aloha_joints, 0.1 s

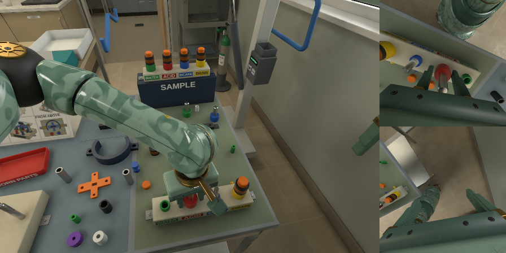R joints 98 74 -75 115 145 -131 90, 405 -370 1078, 0 0 -100, -1 -100 0, 110. L joints 103 13 -113 115 109 -81 150, 350 22 906, 0 1 -100, -42 91 1, 44. Torso joints 326. Base. Head 5 45. Camera 152 7 1365, 70 6 -71, 9 -100 0
[1.795, 0.233, -1.970, 2.011, 1.900, -1.417, 2.611, 0.40, 1.715, 1.294, -1.316, 2.011, 2.524, -2.285, 1.570, 1.00, 0.326, 0.000, 0.000, 0.000, 0.086, 0.785]

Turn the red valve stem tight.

[1.794, 0.233, -1.970, 2.009, 1.901, -1.417, 2.610, 0.40, 1.715, 1.294, -1.316, 2.011, 2.524, -2.285, 1.570, 1.00, 0.326, 0.000, 0.000, 0.000, 0.086, 0.785]
